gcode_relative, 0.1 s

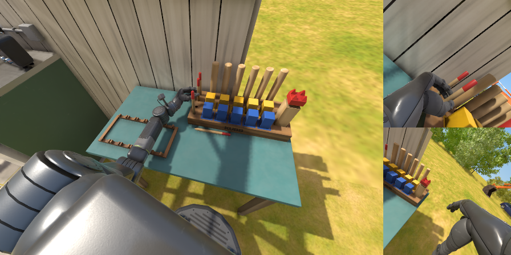R 418 -332 333, 17 5 -98, 95 25 18, 96, tips 15 -12 123, 23 106 124, 6 106 125, -10 40 67, -21 39 60. L 606 331 104, 62 -78 4, -78 -62 -3, 9, tips 16 -34 125, 24 -58 125, 6 -58 125, -10 -43 56, -22 -42 51. Base. Head 31 50. Camera 89 38 601, 50 33 -80, 51 -86 -3

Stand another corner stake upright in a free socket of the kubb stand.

T2 G91 G1 X0.0 Y0.0 Z0.0 A0.0 B0.0 C0.0 S9.5
T2 M100 (thumb) 1.0 1.3 0.2
T2 M100 (index) -0.1 -2.0 0.0
T2 M100 (middle) 0.0 -2.1 0.0
